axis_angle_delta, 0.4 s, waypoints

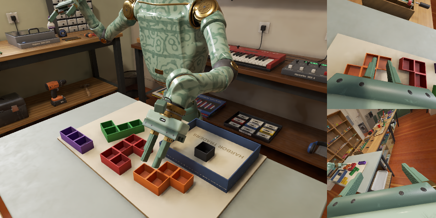R 435 -410 1135, 79 45 -42, 39 -89 -23, 110. L 689 474 875, 64 2 -77, 4 -100 1, 28. Camera 1000 815 1275, -64 -60 -48, -67 74 -3

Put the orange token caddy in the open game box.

right position: 0.0 0.0 0.0
left position: 1.1 0.8 -3.7; rotation: 0.62 0.26 0.74 1.2
